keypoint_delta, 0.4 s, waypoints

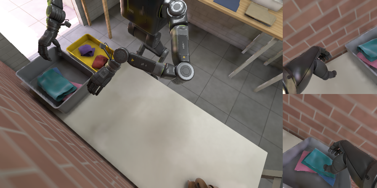R -453 651 528, 2 94 -35, -52 -29 -80, 50, tips 15 15 124, 21 79 125, 4 80 125, -13 80 122, -28 82 110. L -194 650 342, -33 94 -10, 60 29 75, 50, tips 15 -14 124, 21 -79 125, 4 -79 125, -12 -80 121, -27 -82 109. Base. Camera 892, 6 90 42, 100 -7 0

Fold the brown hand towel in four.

R502499500501502504497499496t500500500i500500500m500500500r500500500l500500500 L502500500499499500499499500t500500500i500500500m500500500r500500500l500500500 B495612506
